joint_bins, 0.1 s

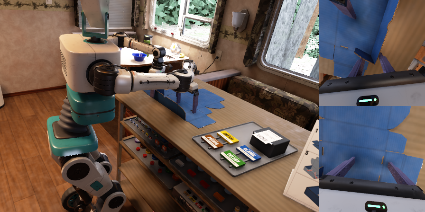R joints 86 7 -91 61 82 -81 44, 592 -27 16, 15 3 -99, 17 -98 0, 128. L joints 90 34 -92 99 90 -88 10, 460 137 39, 0 0 -100, -82 -58 0, 52. Torso joints 321. Base. Camera -179 -1020 628, 45 77 -45, 88 -46 11

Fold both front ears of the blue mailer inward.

128 128 128 128 128 128 128 255 128 125 128 125 128 127 114 104 128 128 128 128
